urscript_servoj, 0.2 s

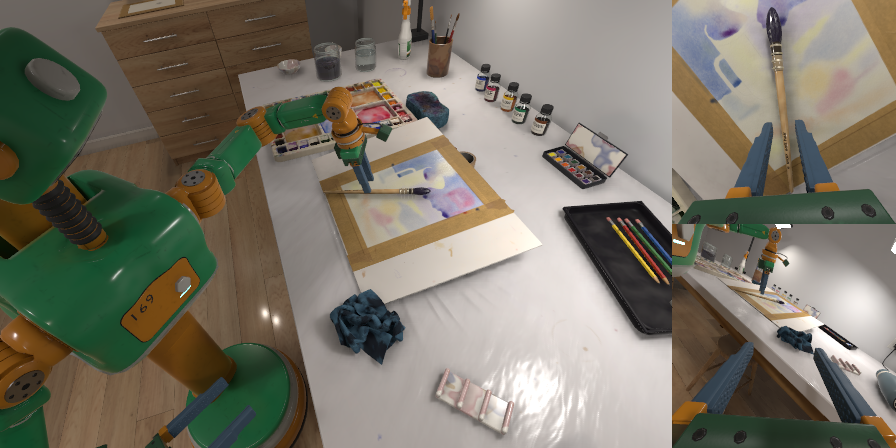R joints -10 30 13 123 -67 75 -86, 300 -63 74, 21 98 -7, 91 -16 39, 80. L joints 88 103 -71 95 -96 95 4, 273 487 61, 19 17 -97, 25 -96 -12, 29. Torso joints 614. Camera 560 -94 624, -38 56 -74, 87 48 -10
servoj([-0.1707, 0.5273, 0.2250, 2.1391, -1.1689, 1.3030, -1.5066]) # right
rq_move(0) # right
servoj([1.5436, 1.7974, -1.2323, 1.6537, -1.6780, 1.6650, 0.0716]) # left
rq_move(163) # left
set_torso([0.614])

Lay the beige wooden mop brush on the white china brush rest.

servoj([-0.1640, 0.5326, 0.2234, 2.1436, -1.1667, 1.2975, -1.4973]) # right
servoj([1.5503, 1.7920, -1.2241, 1.6480, -1.6806, 1.6801, 0.0686]) # left
set_torso([0.608])
